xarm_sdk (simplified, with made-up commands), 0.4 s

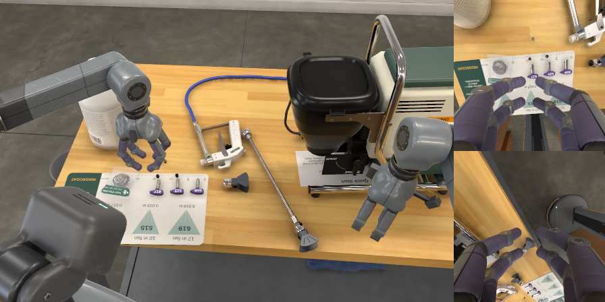R 606 -311 197, -6 13 -99, -99 13 8, 27, tips 22 -23 176, 22 23 176, -22 23 176, -22 -22 176. L 608 282 140, -1 0 -100, 27 -96 0, 17, tips 22 20 175, 22 -16 174, -22 -17 174, -22 16 174. Camera -63 -275 1090, 61 29 -74, 40 -91 -2
right.set_servo_cartesian([605.6, -310.6, 197.0, 175.5, 7.2, -98.0])
right.set_gripper_position(150)
right.move_thumb(22.1, -23.4, 175.7)
right.move_index(22.1, 22.5, 175.7)
right.move_middle(-22.1, 22.5, 175.7)
right.move_ring(-22.1, -22.0, 175.7)
left.set_servo_cartesian([608.3, 281.8, 140.0, -179.7, 0.3, 15.4])
left.set_gripper_position(94)
left.move_thumb(22.1, 19.6, 175.1)
left.move_index(22.1, -16.4, 174.0)
left.move_middle(-22.1, -16.5, 174.0)
left.move_ring(-22.1, 16.3, 174.0)

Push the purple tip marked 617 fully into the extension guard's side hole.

right.set_servo_cartesian([612.1, -285.8, 179.3, 176.0, 8.5, -83.1])
right.set_gripper_position(158)
right.move_thumb(22.1, -23.8, 175.8)
right.move_index(22.1, 24.0, 176.0)
right.move_middle(-22.1, 24.0, 176.0)
right.move_ring(-22.1, -23.2, 176.0)
left.set_servo_cartesian([605.2, 272.4, 112.4, -179.8, -0.1, 18.3])
left.set_gripper_position(143)
left.move_thumb(22.1, 22.3, 176.1)
left.move_index(22.1, -22.4, 175.6)
left.move_middle(-22.1, -22.5, 175.6)
left.move_ring(-22.1, 22.2, 175.6)
